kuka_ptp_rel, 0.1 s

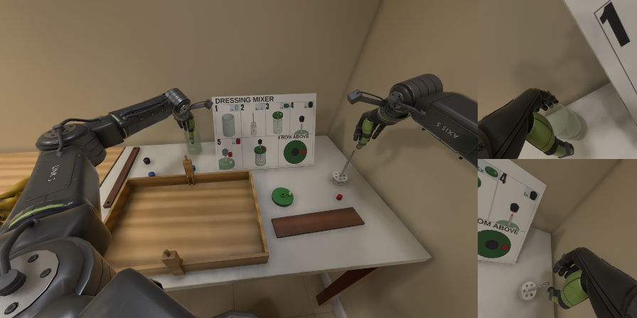R joints 97 13 -87 49 -107 66 -147, 702 -87 192, 0 -1 -100, 99 11 0, 30, tips 15 24 124, 21 69 125, 4 70 125, -12 70 122, -28 72 109. L joints 85 65 -85 73 58 -67 55, 579 533 100, 0 0 -100, -76 -65 0, 83, tips 15 2 124, 21 -96 125, 4 -96 125, -12 -97 122, -28 -97 106. Torso joints 348. Base. Head 28 41. Camera 98 42 525, 67 35 -66, 47 -88 0

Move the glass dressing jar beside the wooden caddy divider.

R: PTP_REL {A1 -0.01, A2 -0.03, A3 0.00, A4 -0.06, A5 0.01, A6 -0.01, A7 -0.03}
R: GRIP(29.7)
L: PTP_REL {A1 0.01, A2 -0.08, A3 0.00, A4 -0.12, A5 0.01, A6 0.01, A7 -0.04}
L: GRIP(83.1)
